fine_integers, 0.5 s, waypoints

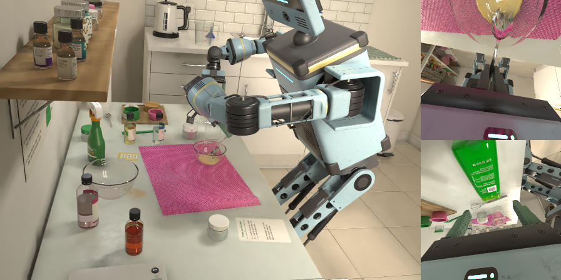R 311 -459 99, 11 64 -76, -98 18 1, 92. L 347 2 116, -63 8 -77, -11 -99 -1, 9. Base. Camera 743 1284 714, -23 -88 -43, -97 20 10
31131,-45901,9905,-16306,19520,6034,9245,34667,161,11645,-29102,1587,10480,865,0,0,0

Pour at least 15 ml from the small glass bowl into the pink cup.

31141,-45860,9939,-16310,19525,6021,9246,35508,2650,11634,-29143,1587,10454,48,-4,-8,1
